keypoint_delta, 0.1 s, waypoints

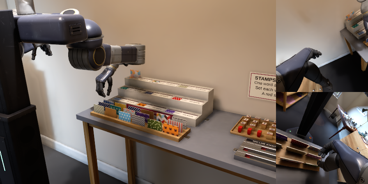R -199 482 1357, -1 100 0, -78 -1 -62, 13, tips 15 33 125, 24 61 125, 6 61 125, -10 40 66, -22 39 59. L -538 270 1431, 0 100 0, -48 0 -88, 96, tips 15 12 123, 21 -106 124, 4 -106 125, -13 -107 122, -28 -104 102. Base. Camera 589, -2 33 94, 100 5 0

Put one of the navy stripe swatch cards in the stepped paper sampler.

R489524487486501492502499488t500500500i499500501m500500500r500500499l500500499 L500500500500499500500499500 B500500500
